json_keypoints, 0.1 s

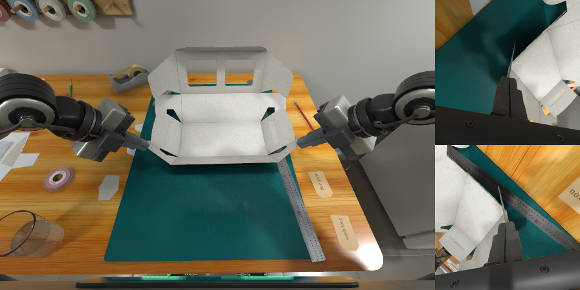R 378 -209 856, 26 43 -86, -56 -66 -50, 0. L 368 178 859, 28 -41 -87, 58 -64 49, 0. Base. Head 0 54. Camera 113 0 1215, 58 0 -81, 0 -100 0
{"right": {"points": [346.1, -260.1, 959.9, 383.2, -202.0, 861.1, 372.0, -215.2, 851.2]}, "left": {"points": [334.8, 227.7, 963.3, 374.2, 171.8, 864.2, 362.5, 184.7, 854.3]}, "base": [0.0, 0.0, 0.000], "head": [-0.002, 0.951]}

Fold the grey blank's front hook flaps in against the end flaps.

{"right": {"points": [362.3, -228.5, 976.0, 390.1, -182.8, 868.1, 382.1, -199.6, 860.8]}, "left": {"points": [353.3, 199.1, 977.3, 382.7, 154.4, 869.5, 374.0, 170.9, 862.1]}, "base": [0.1, -0.1, 0.000]}
